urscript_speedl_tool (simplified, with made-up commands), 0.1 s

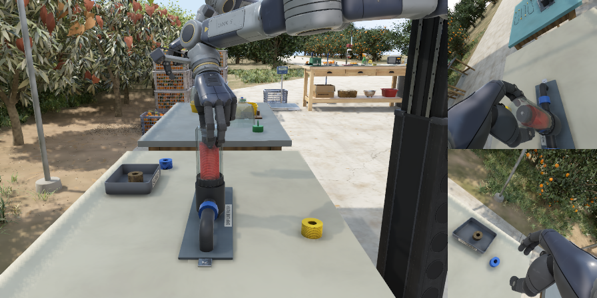R -122 72 1073, 1 100 0, -100 1 3, 50, tips 15 14 124, 24 79 125, 6 80 125, -10 40 66, -21 40 59. L -33 182 730, 0 100 0, -34 0 94, 50, tips 14 -14 124, 24 -79 125, 5 -79 125, -10 -40 60, -21 -39 55. Base. Camera 369, 0 27 96, 100 1 0

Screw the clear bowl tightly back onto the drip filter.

right: speedl(in_tool([0.000, 0.000, 0.000, 0.00, 0.00, 0.00]), a=5)
right: rq_move(123)
right: set_thumb([0.000, 0.000, 0.000])
right: set_index([0.000, 0.000, 0.000])
right: set_middle([0.000, 0.000, 0.000])
right: set_ring([0.000, 0.000, 0.000])
right: set_little([0.000, 0.000, 0.000])
left: speedl(in_tool([-0.001, -0.004, 0.010, -0.02, 0.03, 1.87]), a=5)
left: rq_move(161)
left: set_thumb([0.000, 0.000, 0.000])
left: set_index([0.000, 0.000, 0.000])
left: set_middle([0.000, 0.000, 0.000])
left: set_ring([0.000, 0.000, 0.000])
left: set_little([0.000, 0.000, 0.000])
set_base([0.000, 0.000, 0.00])
